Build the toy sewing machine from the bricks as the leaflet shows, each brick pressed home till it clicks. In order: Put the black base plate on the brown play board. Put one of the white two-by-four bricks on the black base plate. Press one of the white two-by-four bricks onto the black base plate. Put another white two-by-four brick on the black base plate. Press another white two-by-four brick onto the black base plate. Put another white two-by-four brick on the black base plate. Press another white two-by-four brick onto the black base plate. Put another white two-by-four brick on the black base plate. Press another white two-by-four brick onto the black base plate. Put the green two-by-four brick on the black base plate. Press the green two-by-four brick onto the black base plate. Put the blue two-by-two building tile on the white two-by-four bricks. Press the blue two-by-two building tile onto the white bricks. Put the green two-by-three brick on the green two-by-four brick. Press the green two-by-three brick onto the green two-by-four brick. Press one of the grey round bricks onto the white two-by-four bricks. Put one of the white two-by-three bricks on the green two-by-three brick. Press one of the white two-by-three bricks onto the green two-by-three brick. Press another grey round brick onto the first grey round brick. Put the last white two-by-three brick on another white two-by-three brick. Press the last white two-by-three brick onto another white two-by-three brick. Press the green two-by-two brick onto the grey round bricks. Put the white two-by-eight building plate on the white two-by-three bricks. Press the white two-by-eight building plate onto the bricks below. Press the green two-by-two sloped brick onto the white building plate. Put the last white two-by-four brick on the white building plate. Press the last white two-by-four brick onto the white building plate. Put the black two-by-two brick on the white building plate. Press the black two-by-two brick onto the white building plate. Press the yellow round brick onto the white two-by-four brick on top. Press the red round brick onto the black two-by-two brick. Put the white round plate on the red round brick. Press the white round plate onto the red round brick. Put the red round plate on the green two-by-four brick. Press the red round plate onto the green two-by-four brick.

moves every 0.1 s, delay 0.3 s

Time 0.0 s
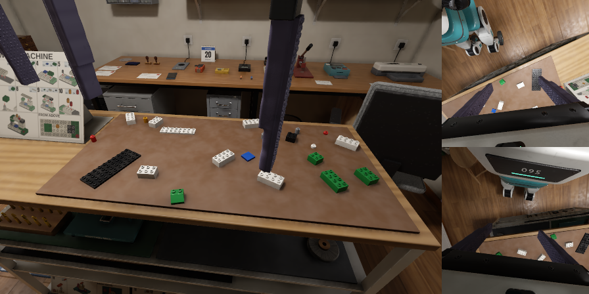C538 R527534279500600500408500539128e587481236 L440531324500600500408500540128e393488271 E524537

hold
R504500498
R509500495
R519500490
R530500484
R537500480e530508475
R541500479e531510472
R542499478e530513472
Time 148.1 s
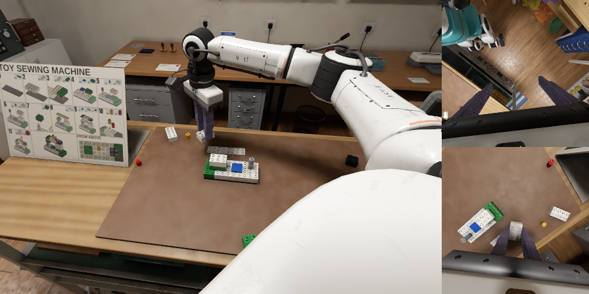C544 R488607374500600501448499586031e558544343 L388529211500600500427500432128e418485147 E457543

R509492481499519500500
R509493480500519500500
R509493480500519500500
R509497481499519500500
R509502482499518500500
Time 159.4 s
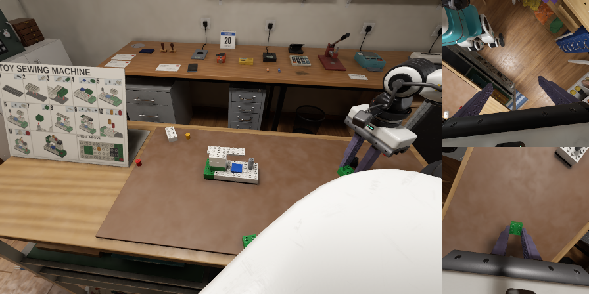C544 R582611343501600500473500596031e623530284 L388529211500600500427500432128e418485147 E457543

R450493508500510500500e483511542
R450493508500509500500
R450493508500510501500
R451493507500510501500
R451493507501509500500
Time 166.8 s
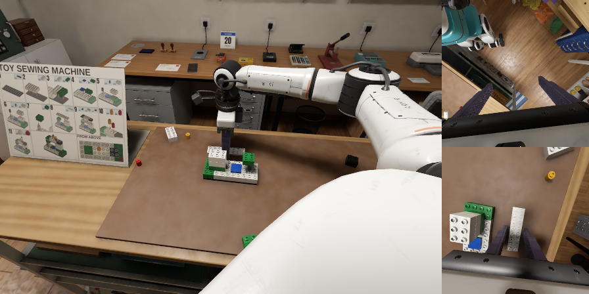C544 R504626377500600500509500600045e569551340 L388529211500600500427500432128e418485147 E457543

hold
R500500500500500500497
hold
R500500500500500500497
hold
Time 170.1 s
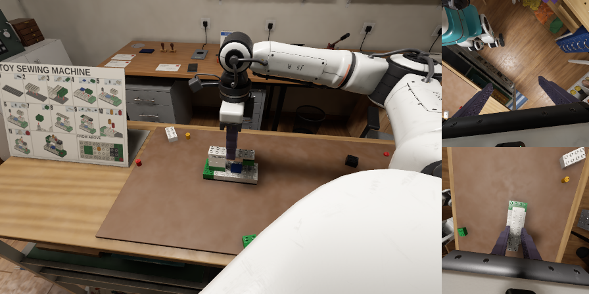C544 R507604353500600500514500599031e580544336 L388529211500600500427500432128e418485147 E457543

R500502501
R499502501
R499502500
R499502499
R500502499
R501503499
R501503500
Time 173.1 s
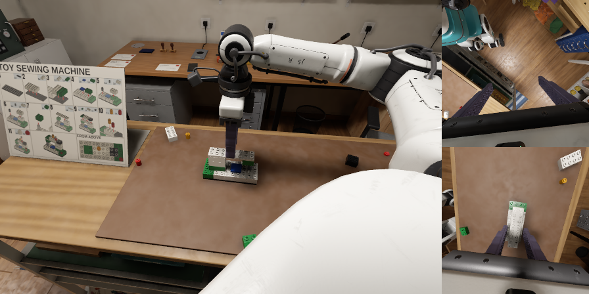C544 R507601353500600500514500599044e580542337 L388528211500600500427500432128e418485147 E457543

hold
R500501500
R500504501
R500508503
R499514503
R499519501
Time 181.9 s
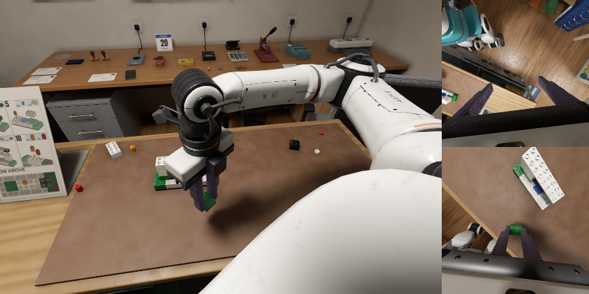C544 R491605318500600500559500581031e562546342 L388528211500600500427500432128e418485147 E457543

R494489527501481500500e497495501
R494489527500481500500
R494489527500481500500
R494490527501481500500
R494493527501481500500
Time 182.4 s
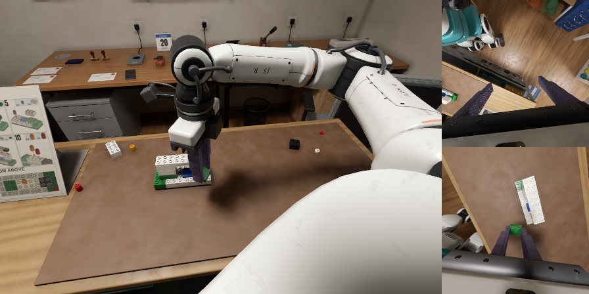C544 R488599332500600500530500595031e561543342 L388528211500600500427500432128e418485147 E457543

R495498526501482500500
R496506518501488500500
R498513508500494500500
R500511502500497500500
hold
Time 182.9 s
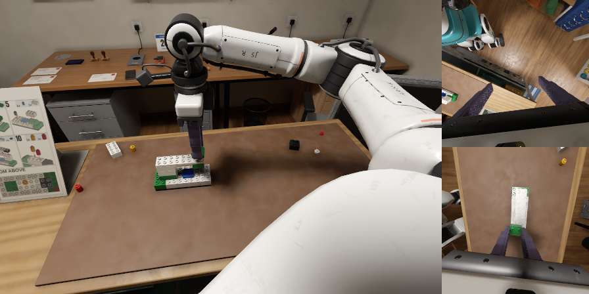C544 R485596347500600500493500600031e558542343 L388529211500600500427500432128e418485147 E457543

hold
hold
R499503500
R498506499500499501500
R498506499
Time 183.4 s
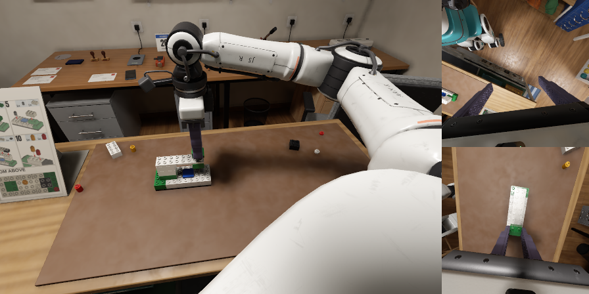C544 R485599348501600500489500599031e558543343 L388529211500600500427500432128e418485147 E457543

R500505500
R501503500
R502501501
R502500500
R500500499
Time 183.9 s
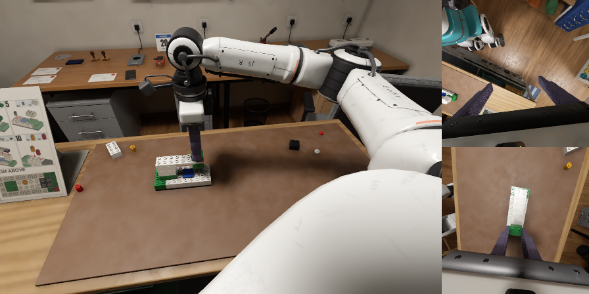C544 R484602348500600500488500599031e558544343 L388529211500600500427500432128e418485147 E457543

R497500499
R495501500
hold
R499501501
R501502501
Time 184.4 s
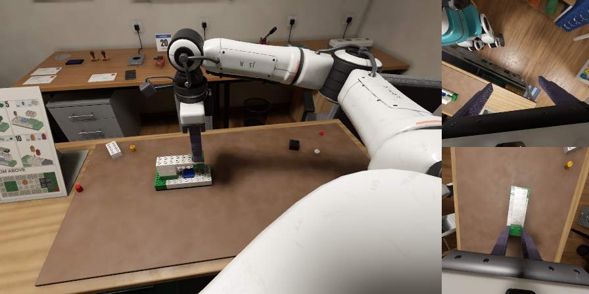C544 R484602348500600500488500599031e558544343 L388529211500600500427500432128e418485147 E457543

R502503500
R502507500
R501511500
R501511500
hold
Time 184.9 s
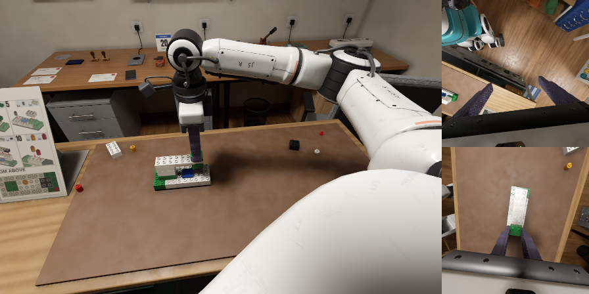C544 R484602348499600500488500599031e558544343 L388529211500600500427500432128e418485147 E457543

hold
R501505500
R500501500500500499514
hold
hold
hold
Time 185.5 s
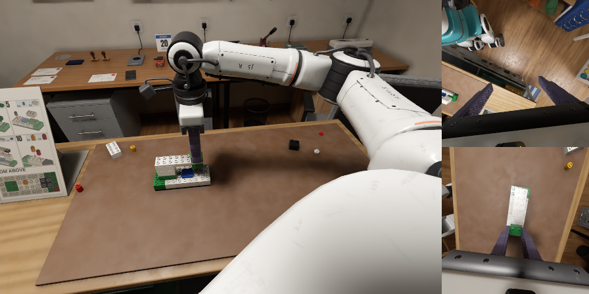C544 R483603348499600500488500599031e558545343 L388529211500600500427500432128e418485147 E457543

R500498500
R500492500
R501484500
R503475502500502500500
R507470505500505500500
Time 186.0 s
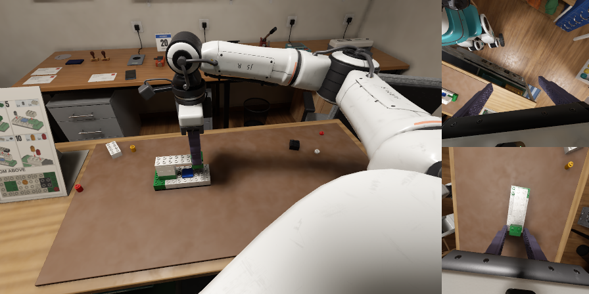C544 R484602348500600500488500599045e558544343 L388528211500600500427500432128e418485147 E457543

R514480511500510500500
R521495517500515500500
R524505519499517500500
R524510520500517500510
R524512519500517499500
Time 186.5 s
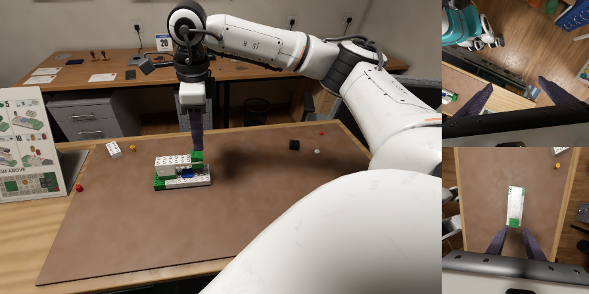C544 R488591352500600501499499600045e562541342 L388529211500600500427500432128e418485147 E457543

R524512519500517499500
R523512519500518500500
R524512519500518500500
R524511519501517500500
R524511519501517500500
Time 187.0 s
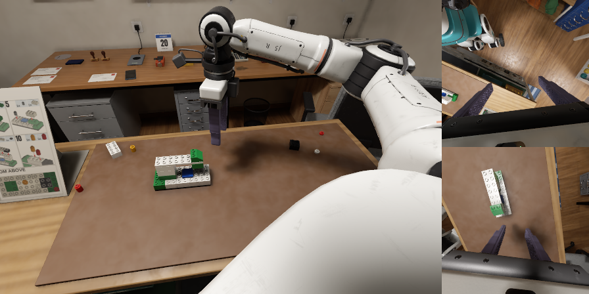C544 R500596361500600500528500596055e570542340 L388529211500600500427500432128e418485147 E457543

R524512519500517500500
R523512519500517500500
R524512519500517500500
R524511519501517500500
R524511519501518500500
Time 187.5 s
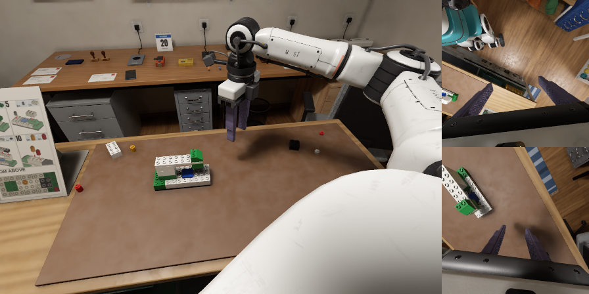C544 R513602372500600500558500581055e579543337 L388529211500600500427500432128e418485147 E457543

R523511518500517500500
R518509515500514500500
R513507511500510500500
R507504506501505499500
hold
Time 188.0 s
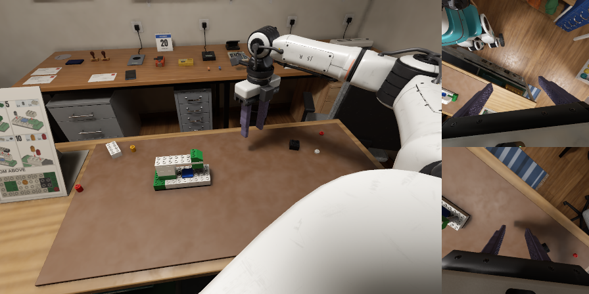C544 R527609383500600500583501555055e584544335 L388529211500600500427500432128e418485147 E457543

hold
hold
B500500501
B500500507
B500500519
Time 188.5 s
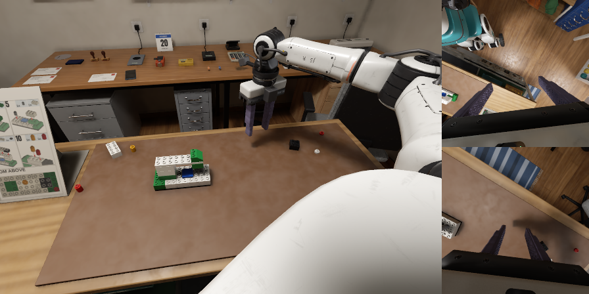C544 R529611385500600500587500550055e584544334 L388529211500600500427500432128e418485147 E457543

L500500499 B500500533
B500500545
R499499500 B500500555
R499500500e498496502 L500500499 B500500563
R499500500 B500500569
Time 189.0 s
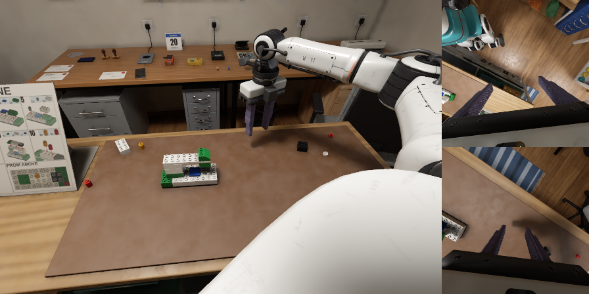C544 R529610385500600500587500550055e582544336 L388528211500600500427500432128e419485145 E457543

B500500573
R499500499 B500500574
B500500573
R500500500 B500500569
B500500562
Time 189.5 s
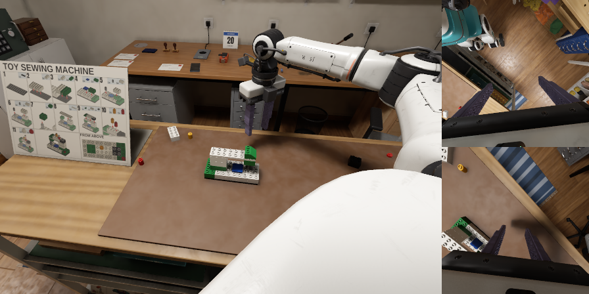C544 R529610385500600500587500550055e584543335 L388529211500600500427501432128e418486146 E457543

R501500500 L500500500 B500500552
B500500541
B500500530
R501500500 L500500501 B500500517
R502500500 L500500502
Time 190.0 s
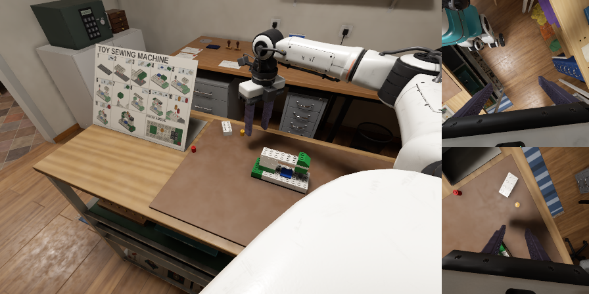C544 R529610385501600500587499550055e583543336 L388529211500600501427501432128e419486145 E457543

hold
hold
hold
hold
R498502505500503500500
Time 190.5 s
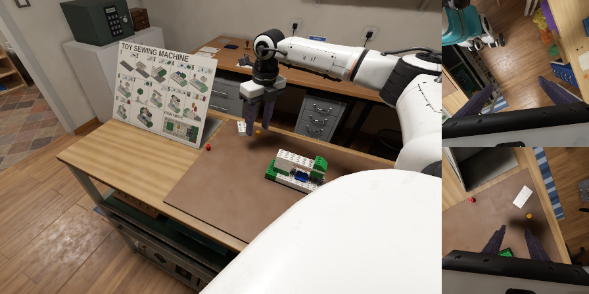C544 R529610385500600501587499550055e585543334 L387529211500600500427500432128e418485147 E457543

R495504511500507500500
R491506518500511500500
R488508523500514500500
R488509525500515500500
R488509525500515500500
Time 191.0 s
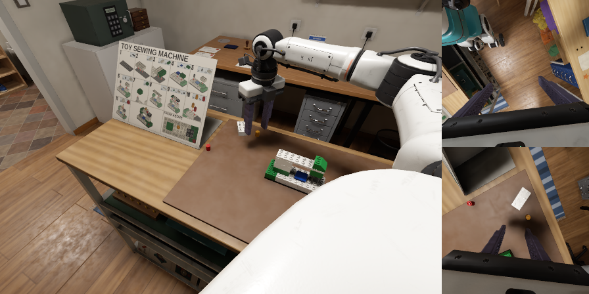C544 R528611389500600500590500543055e580544337 L387529211500600500427500432128e418485147 E457543

R488508525501516500500
R488508525501515500500
R490507521501512500500
R493504514501508500500
R497502507501504500500
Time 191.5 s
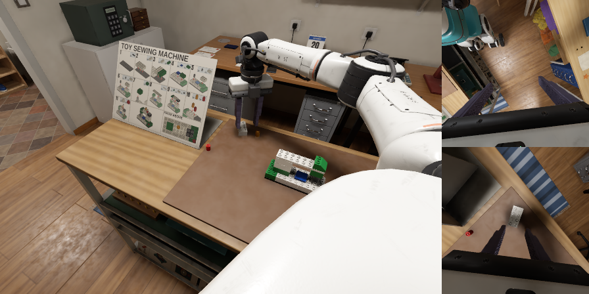C544 R522616401500600499598500518055e567547341 L388529211500600500427500432128e418485147 E457543

hold
R500500501
hold
hold
R502507499
